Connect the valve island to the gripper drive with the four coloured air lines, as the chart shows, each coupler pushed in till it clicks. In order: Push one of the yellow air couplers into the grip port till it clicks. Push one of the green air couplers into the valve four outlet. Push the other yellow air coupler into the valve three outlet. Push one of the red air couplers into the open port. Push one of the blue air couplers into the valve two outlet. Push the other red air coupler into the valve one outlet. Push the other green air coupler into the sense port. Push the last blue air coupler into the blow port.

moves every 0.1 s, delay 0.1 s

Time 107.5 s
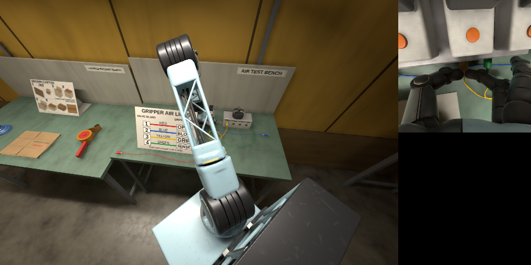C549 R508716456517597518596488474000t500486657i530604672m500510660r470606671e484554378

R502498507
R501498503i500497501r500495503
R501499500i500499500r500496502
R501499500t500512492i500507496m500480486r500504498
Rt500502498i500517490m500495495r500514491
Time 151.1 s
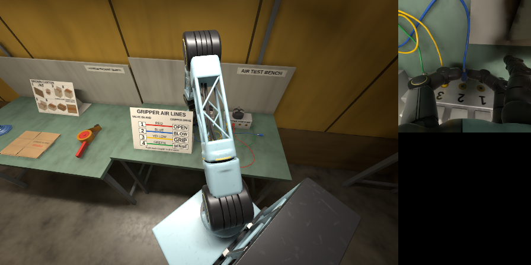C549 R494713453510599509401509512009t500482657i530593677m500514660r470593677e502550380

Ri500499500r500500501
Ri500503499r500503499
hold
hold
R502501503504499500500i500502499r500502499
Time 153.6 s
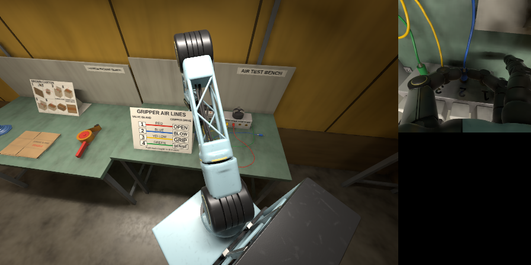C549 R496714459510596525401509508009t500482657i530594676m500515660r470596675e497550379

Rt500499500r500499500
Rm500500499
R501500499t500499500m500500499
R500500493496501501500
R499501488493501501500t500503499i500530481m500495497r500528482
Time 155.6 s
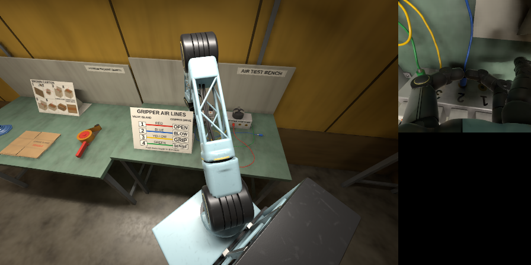C549 R495715457510598517401508509000t500487657i530614666m500510659r470613666e501551382

Rt500504498m500493497r500501500
hold
R501499505t500505497i500499501m500491496r500498501
R500498503t500506497i500498501r500499500
R500499505m500490495r500499500
R501499507t500507497m500489495r500499501
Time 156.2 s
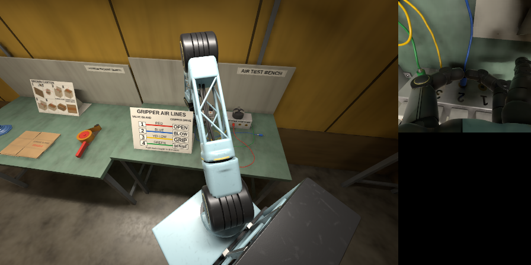C549 R495715457510598518401508509000t500487657i530613666m500510659r470613666e501551381

R501499510t500507496i500499501m500489494r500498502
R501499511
R501499509t500508495i500498502m500487493r500497502
hold
Rt500509495i500499500m500486492
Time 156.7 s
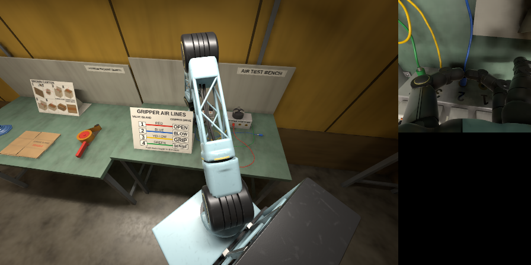C549 R496715458510598517401508509000t500487657i530611668m500510659r470610668e501551382

Ri500501499m500485492r500498501
Rt500510494i500499500m500484491r500498501
Ri500497502r500497501
hold
R500499504t500511494i500496502m500482490r500498501
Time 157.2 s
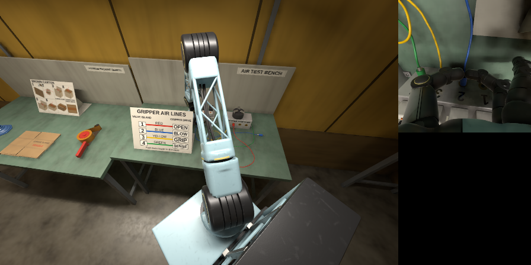C549 R496715458510598517401508509000t500487657i530608669m500510659r470606670e501551382

R500499501
R500499500t500507495i500503498m500488493r500504498
Rt500499499i500513491m500499498r500513491
R500500501t500494500i500515489m500507500r500518487
Rt500493501i500513490m500508501
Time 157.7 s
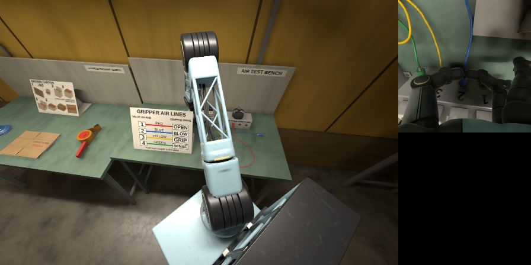C549 R495715457510598518401508509002t500485657i530616664m500511658r470617663e501551381

Rt500493501i500508494m500509502
Ri500505496m500504501
Rt500499500m500501500
R500499499m500499500r500501499
R499495497
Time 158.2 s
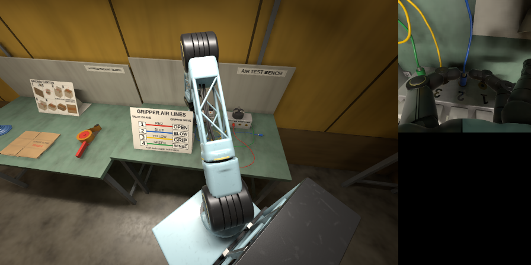C549 R495715457510598518401508509015t500480658i530624657m500518660r470624657e501551381

R498490494
R501482490
R506474489
R517464492
R525457496t500498500m500502500
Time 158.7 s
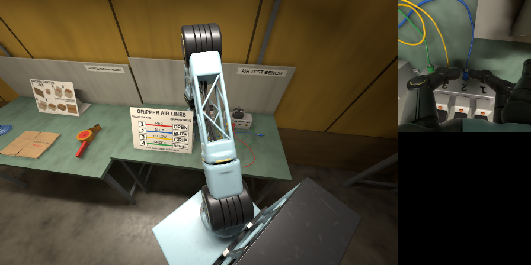C549 R498703453510598518401508509014t500480658i530624657m500518660r470625657e505541373

R526449500500498501500t500495500m500505500
R523444501500497501500m500505500
R520440501500494501500
R517439501501491501500
R514439499503489502500
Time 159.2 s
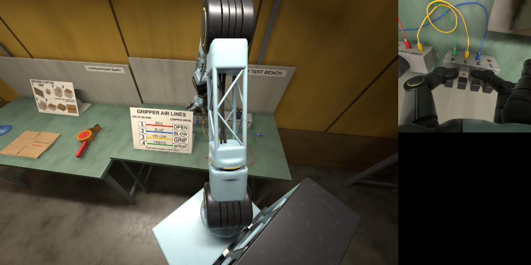C549 R510673453506598521400507499024t500475658i530624657m500523660r470625657e520525356

R511441496504487502500
R510448491506486501500
R508458486507485500500
R506472479507484499500
R504485472507483497500
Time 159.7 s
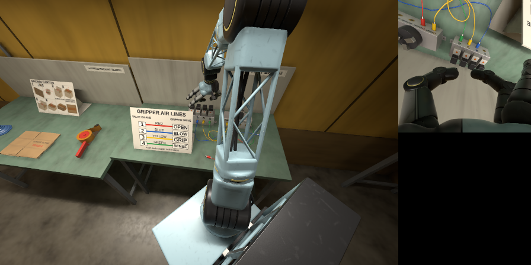C549 R515648448498595532404507473024t500475658i530624657m500523660r470625657e529513333

R504502464505481496500
R503516459503479495500
R503528458500478496500
R503535458496479497500
R503538461494480499500
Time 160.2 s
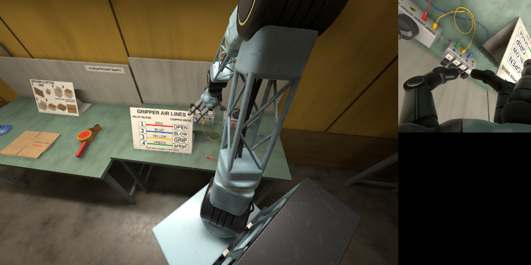C549 R516655428492593535420515442024t500475658i530624657m500523660r470625657e532509322

R503539464493481500500
R503540465492482502500
R503542464492483504500
R504544463493484505500
R503546462494485505500
